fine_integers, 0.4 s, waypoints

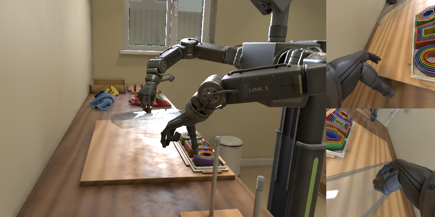R 525 -136 118, 1 0 -100, 52 85 0, 15, tips 13 26 104, 20 53 105, 5 53 105, -8 36 47, -18 35 43. L 482 293 107, 0 1 -100, -70 71 1, 81, tips 13 11 103, 20 -89 104, 5 -89 105, -8 -34 56, -18 -34 49. Base. Camera 653 1009 388, -16 -96 -22, -99 15 4
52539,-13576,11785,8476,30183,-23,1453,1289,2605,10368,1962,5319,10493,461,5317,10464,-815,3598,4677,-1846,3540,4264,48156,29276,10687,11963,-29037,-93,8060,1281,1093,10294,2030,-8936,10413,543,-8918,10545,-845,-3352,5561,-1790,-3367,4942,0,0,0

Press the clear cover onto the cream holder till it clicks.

47187,-4227,12210,2931,31334,58,0,1489,4605,9568,1862,4319,10093,518,4443,10063,-820,3612,4649,-1821,3549,4277,49755,30371,10376,12078,-29153,-32,8060,1294,1081,10299,2026,-8954,10406,539,-8937,10542,-853,-3439,5459,-1790,-3267,5042,-6,-18,-1
